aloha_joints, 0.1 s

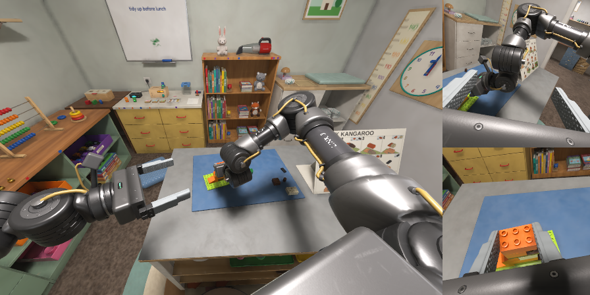R joints 95 27 -122 122 -69 -67 9, 583 -227 898, 83 -5 -56, -6 -100 0, 46. L joints 61 36 -51 142 -39 -16 -83, 379 -21 1133, 14 -98 -13, -99 -15 7, 110. Torso joints 701. Base. Camera 129 -33 1412, 71 -30 -64, -39 -92 0
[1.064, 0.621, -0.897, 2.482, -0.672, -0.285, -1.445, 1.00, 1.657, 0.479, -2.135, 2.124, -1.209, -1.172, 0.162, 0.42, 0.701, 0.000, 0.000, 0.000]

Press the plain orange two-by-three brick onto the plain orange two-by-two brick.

[1.062, 0.621, -0.897, 2.482, -0.672, -0.286, -1.446, 1.00, 1.657, 0.478, -2.135, 2.125, -1.213, -1.172, 0.168, 0.56, 0.701, 0.000, 0.000, 0.000]
